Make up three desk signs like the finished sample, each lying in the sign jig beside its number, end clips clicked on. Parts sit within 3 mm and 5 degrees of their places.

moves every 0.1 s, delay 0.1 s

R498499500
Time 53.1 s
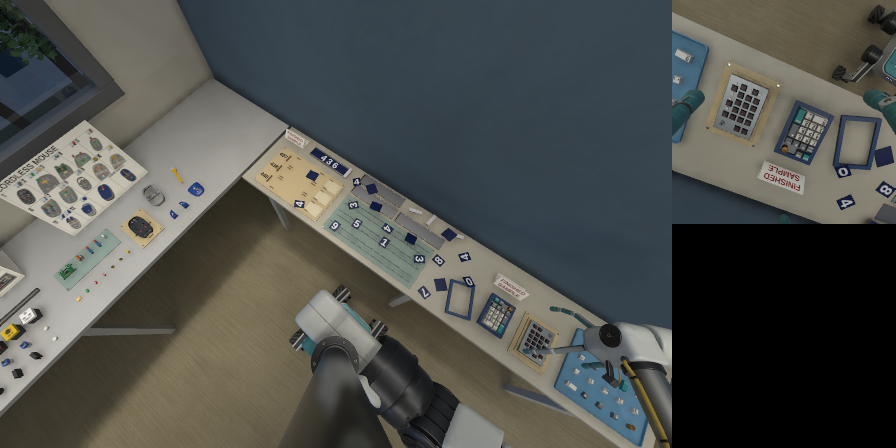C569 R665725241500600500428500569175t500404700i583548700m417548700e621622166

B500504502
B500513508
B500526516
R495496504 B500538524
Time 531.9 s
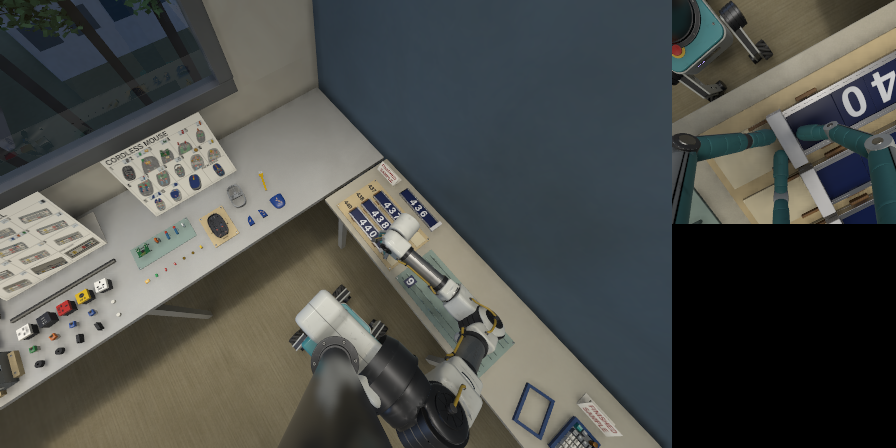C569 R553782331497600504538497593021t500484697i520511699m488503696e605713252

R494486505495503496500t500498501m496504502
R491489508t500497501m495505502
R490495510t500497501m496504501
R492503508t500498501m497503501
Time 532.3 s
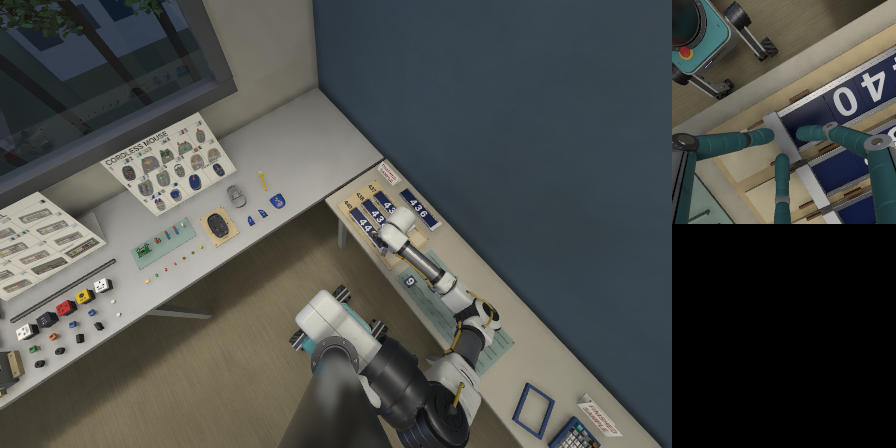C569 R552779333500600500540500592026t500481698i518511699m484508698e603712256

R495508504t500498501
R497511501m499502501
R499512500
R499515500
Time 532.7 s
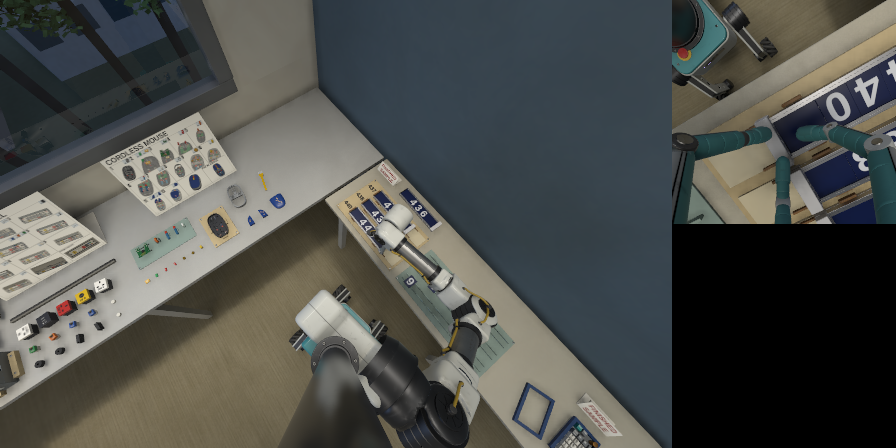C569 R551780335501600500540500592029t500479699i518511699m482509698e601713259

R499516500i499500500
Rt500505499i493496498m506498499
R499516499t500512498i485491495m514493497
Rt500519495i478487491m523488493
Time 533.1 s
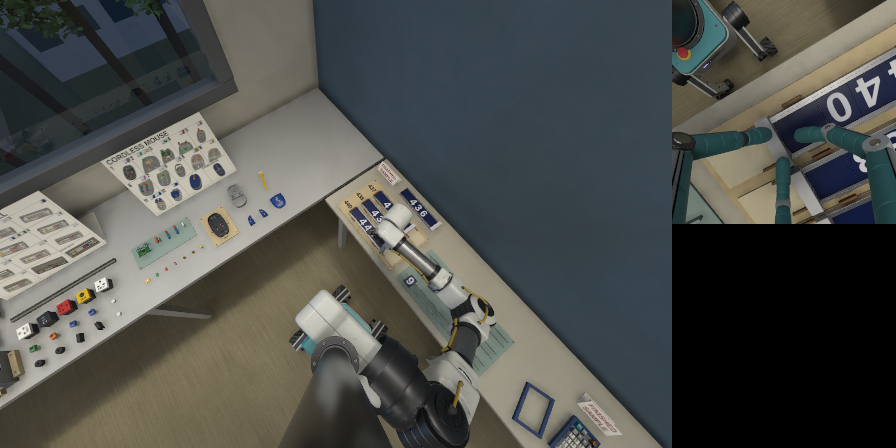C569 R551781336501600499540500592025t500479698i514508698m482509697e601713261

Rt500519495i483490492m523487492
Rt500512498i494497498m508496497
Rt500487506i515512506m486511506
R500506502t500483507i516513506m485512506e503499497
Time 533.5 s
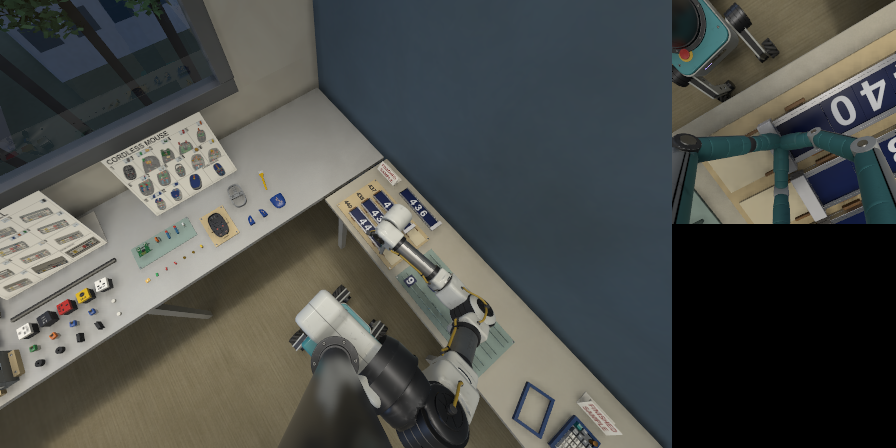C569 R551782336500600499540501592000t500490694i504499694m495500694e600713261

R500497502t500481508m484512506
R502494496t500482507i505503501m485511505
R506495487t500483505m488510504
R508500483502501501500t500487503
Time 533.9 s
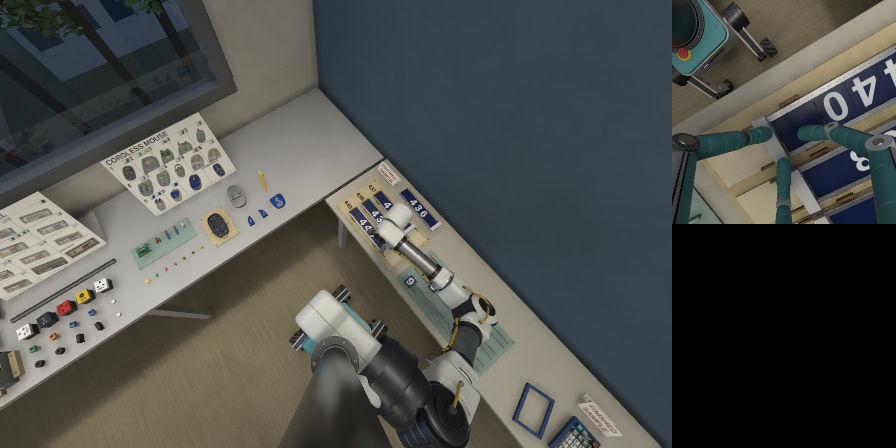C569 R551780335500600499540501592035t500476701i519511699m478513700e601712259

R507505486505501503500m502499499
R503508492506500504500t500504499m504496499
R501509497t500509497m504496499
R499507500t500509497
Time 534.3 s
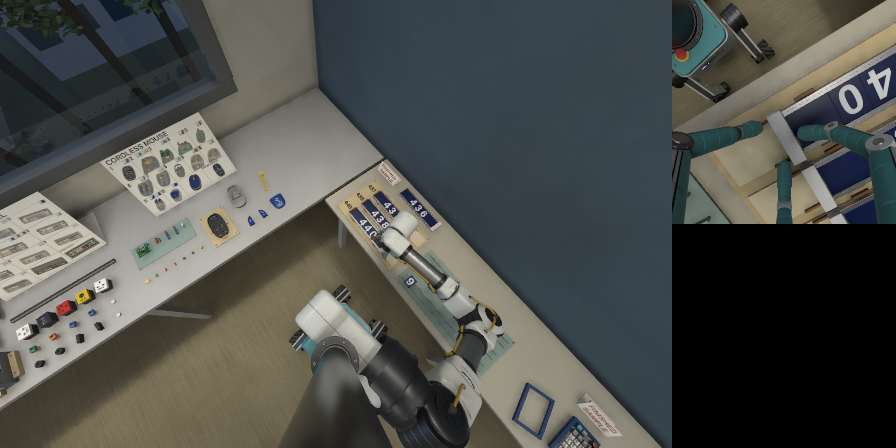C569 R553781331497600504540498591039t500470702i519511699m479513700e605713252

R498505500501500501500
hold
R499501500
Rt500504500i496498500m504499500
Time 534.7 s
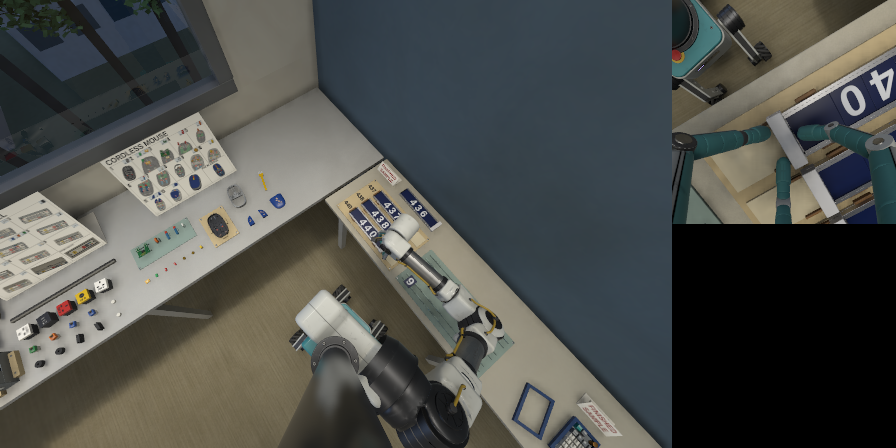C569 R553783331496600505540497591032t500478699i519511699m481510699e605714250

R499500501
Rt500504500i496498500m503498500
Rt500504499i495497499m505497499
Rt500512496i485491495m515492495
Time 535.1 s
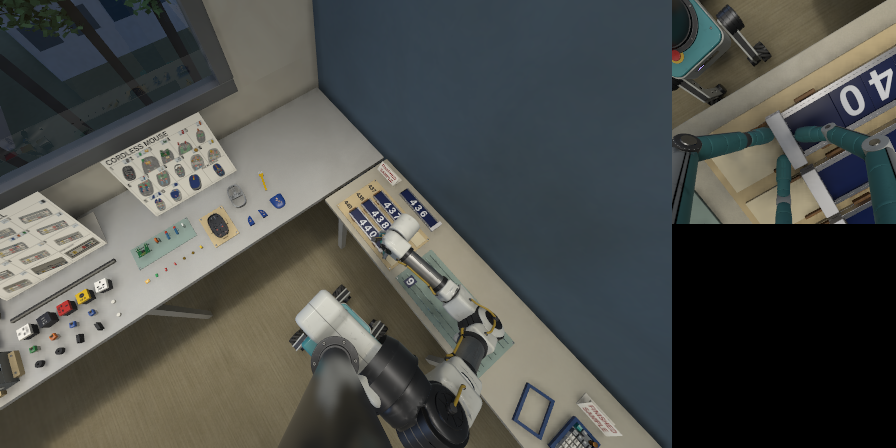C569 R553783331496600505540497591024t500482699i516510699m484509699e605714250

Rt500518493i477486490m524487490
R498500500t500516494i476486490m521490491
Rt500512496i479487492m513499496
R498499500t500508498i484488494m505507500
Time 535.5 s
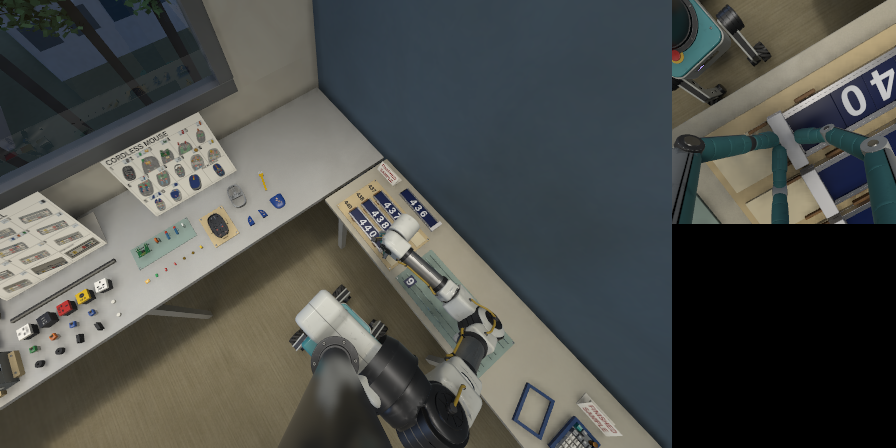C569 R553783331496600505540497591011t500489697i514510699m494499695e605714250

R499497500t500505499i487489495m503509501
Rt500503500i491490496m501510502
R499497501t500499501i494492498m499508502
Rt500498501i496494498m497508502
hold
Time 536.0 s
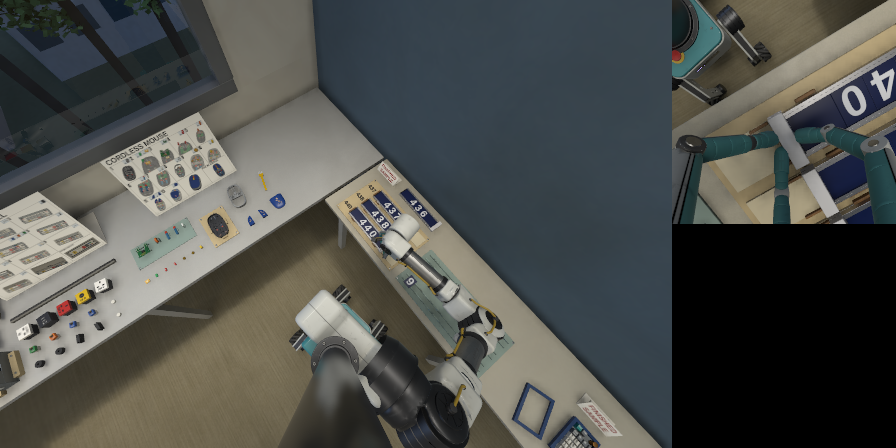C569 R553783331496600505540497591014t500487698i515510699m491503697e605714250

Rt500499500i496496499m499505501
Rt500499500i497497499
Rt500499500i497498499m499503500
R498498500i498498499m499503500
R498497500i496497498m501502500
Rt500502499i493496497m505500499
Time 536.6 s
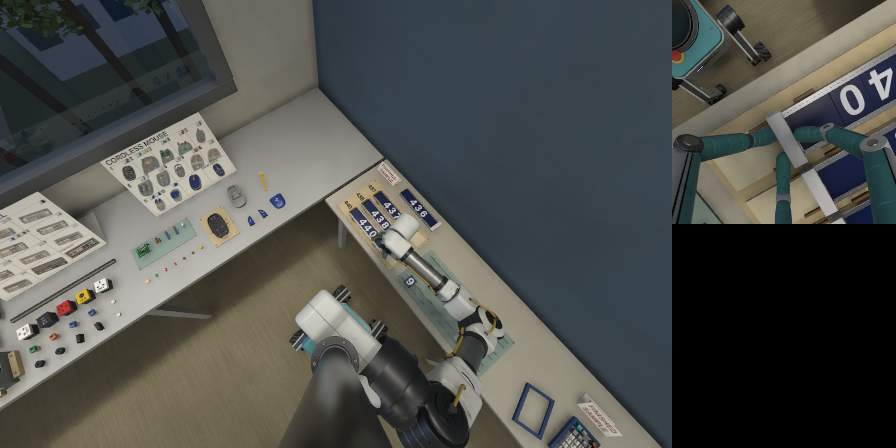C569 R553783331496600505540497591020t500484699i516509700m486507699e605714250

Rt500505499i490494497m508498499
Rt500505499i489494497m508498498
Rt500505499i489493496m508498498
Rt500503499i492495497m506500498
R499499500t500501500i494496498m504502499
R499500500t500499500i495497498m502502500
R499502500i496498498m501502500
R499503500i498499499m501501500
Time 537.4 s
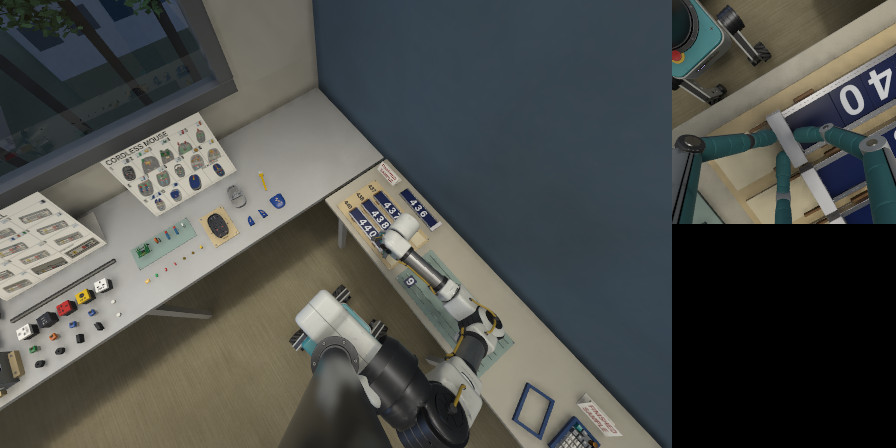C569 R553782331496600505540497591019t500485699i516509699m487507699e605714251

Rt500501500i499500500m501500500
Rt500499500i501500500m500500499
Ri501501500m499501500
Rt500498500i502501500m498502500
Rt500497500i502501500m497502500
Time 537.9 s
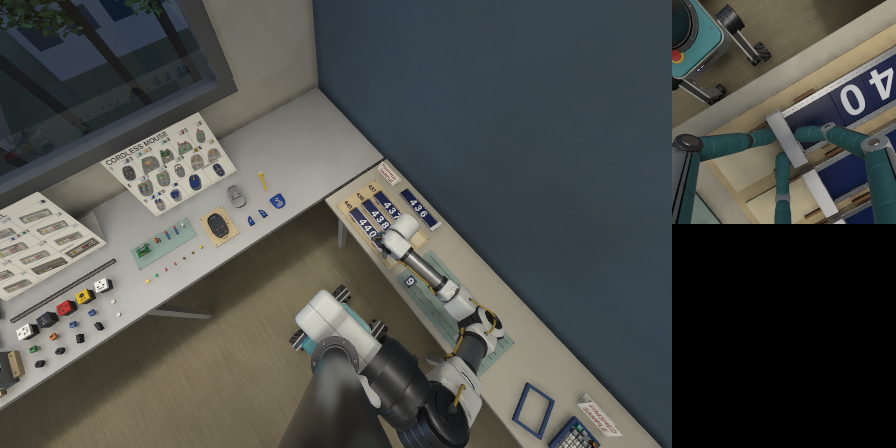C569 R553783331496600505540497591022t500484699i517509699m486507699e605714250

Rt500497500i503502500m497502500
Rm499501500
R499496500i502501500
R499489500
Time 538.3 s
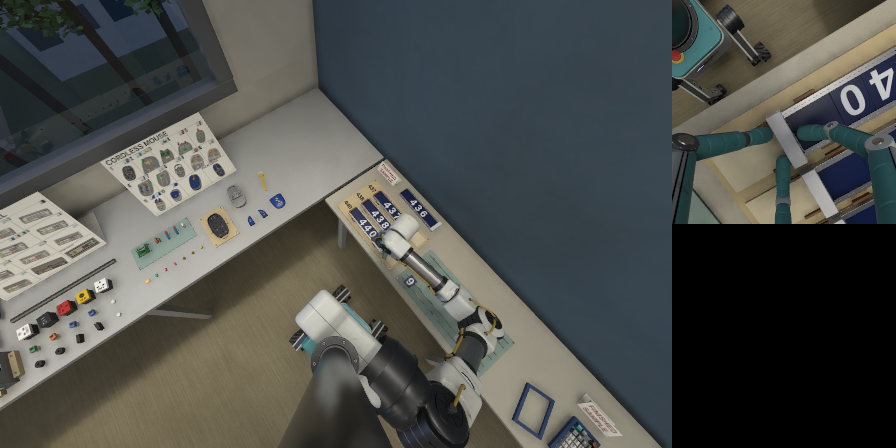C569 R553783331496600505540497591028t500480699i520511699m483509699e605714250

R502482496t500494500i505503500m494504500
R508479490500500499500t500487500i509506500m489507500
R516477481499500499500t500483500i513508500m485509500
R524475474t500489501i508505500m490506501e524486479
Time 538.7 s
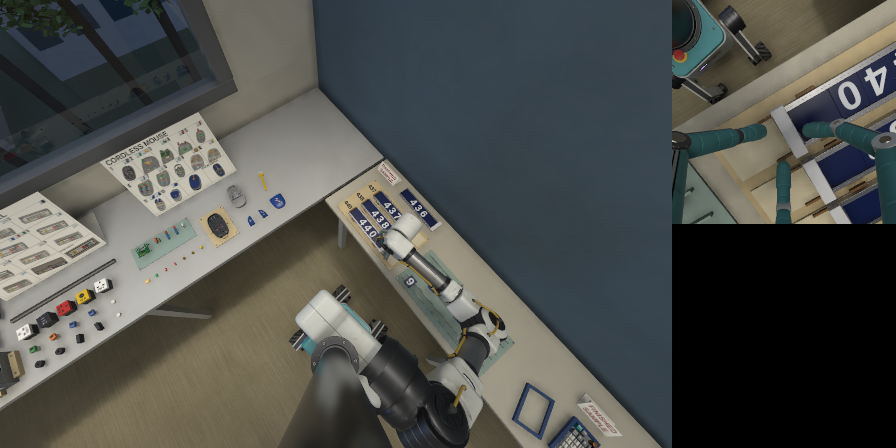C569 R555778329496600505540497591047t500470699i527516699m475514699e607713250

R529473469498500499500i504502500
R532472466498500498500t500499500m498501500
R532473465497500498500m499501500
R532474464497500498500
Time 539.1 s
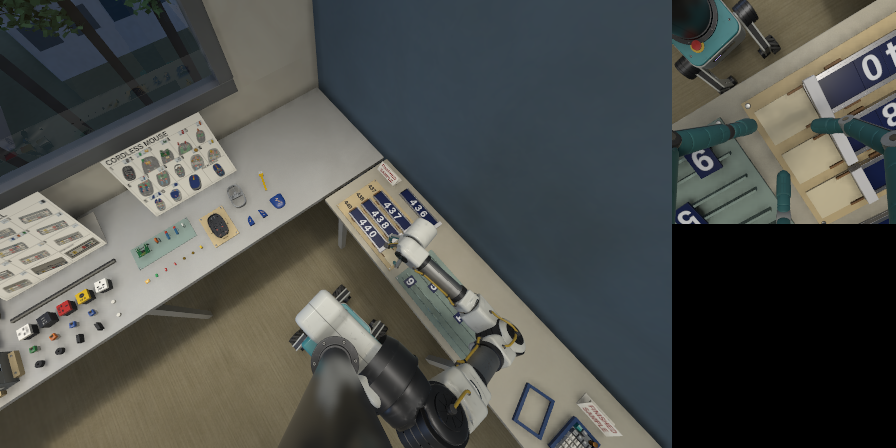C569 R564770320498600504540497591063t500462699i533519699m467519699e614709242

R533475464497500498500
R534476464497500498500
R531479466
R526483472498500499500
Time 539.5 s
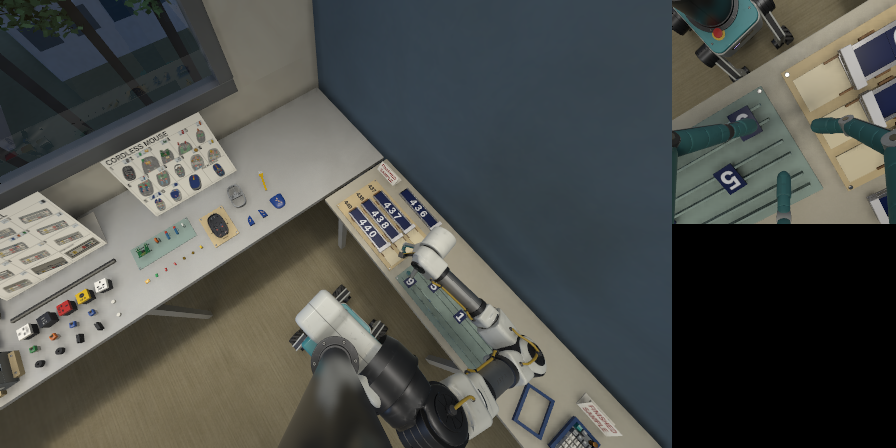C569 R575762308500600502540499591064t500462699i533519699m467519700e622704231

R518489480498500499500
R509494489
hold
hold
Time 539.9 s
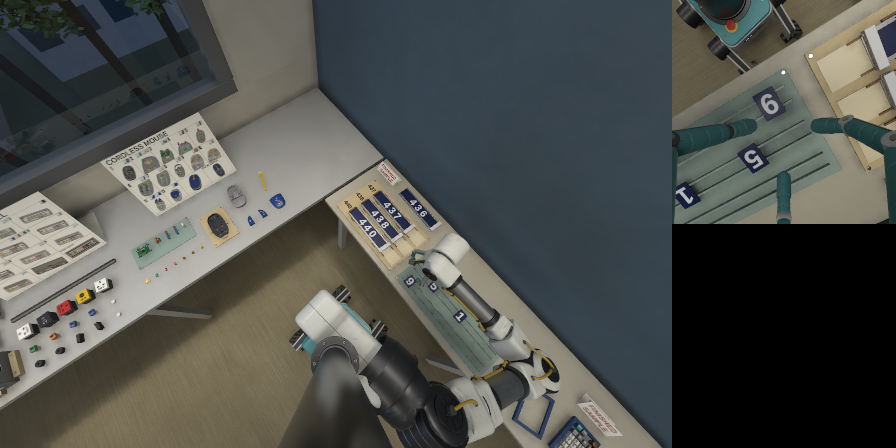C569 R581759302500600500540500591064t500462699i533519699m467519700e626700224

hold
hold
hold
hold
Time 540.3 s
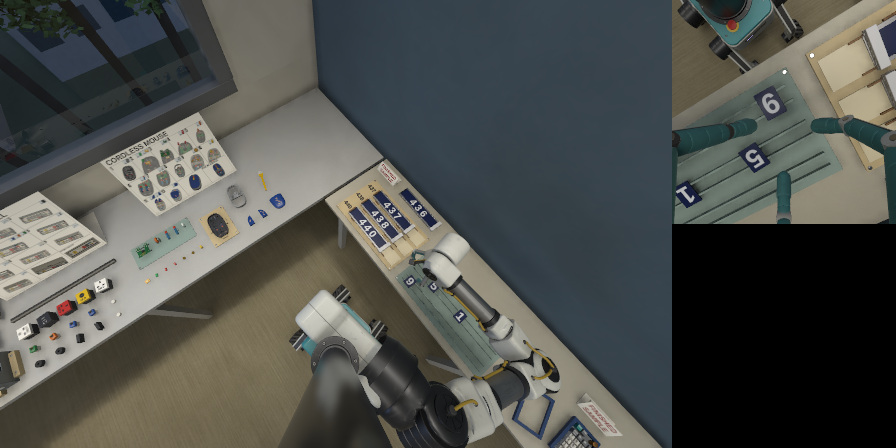C569 R581759302501600500540500591064t500462699i533519699m467519700e626700224

hold
hold
hold
hold
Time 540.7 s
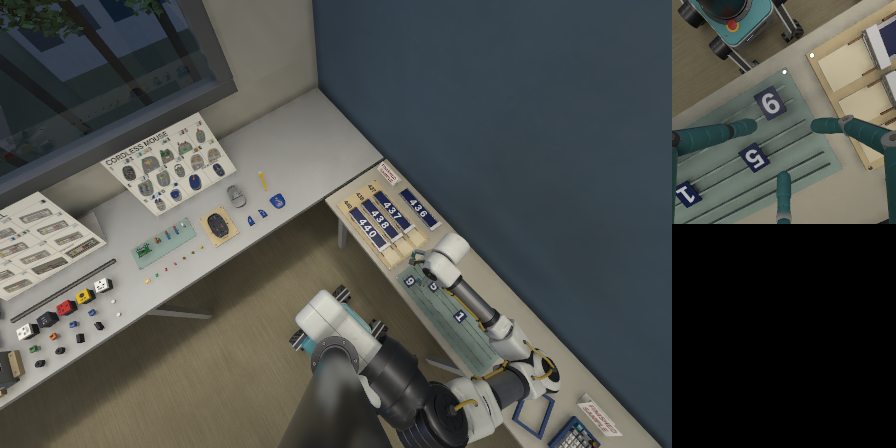C569 R581759302501600500540500591064t500462699i533519699m467519700e626700224

done
